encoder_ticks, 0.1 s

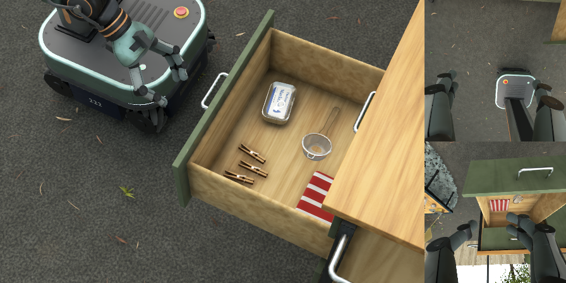R joints -22 42 106 28 -40 -73, 466 -415 301, 65 0 -76, 0 100 0, 50, tips 0 -40 146, 12 27 147, -12 27 147. L joints 6 0 109 0 -115 90, 432 237 343, 0 0 -100, 0 -100 0, 126, tips 0 75 145, 12 -74 147, -12 -74 147. Torso joints 686. Camera 894 -980 1305, -26 42 -87, 88 47 -3
1793,2530,3255,2367,1592,1216,50,0,-40,146,12,27,147,-12,27,147,2114,2047,3288,2046,742,3071,126,0,75,145,12,-74,147,-12,-74,147,686

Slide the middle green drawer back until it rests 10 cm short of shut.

1795,2491,3237,2328,1647,1205,28,0,-28,146,12,15,147,-12,15,147,2114,2047,3287,2046,742,3071,126,0,75,145,12,-74,147,-12,-74,147,687
